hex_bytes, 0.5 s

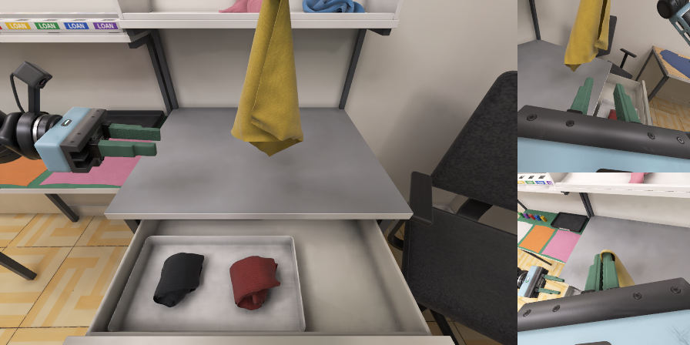R 22 -15 362, -40 57 72, 88 0 48, 2. L -178 195 294, 96 19 19, 19 0 -98, 34. Base. Head 0 42. Camera 524, 0 67 74, 100 0 0

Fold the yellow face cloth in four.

8117E882DB9F807586FFB800800800800800800B13800800800800800
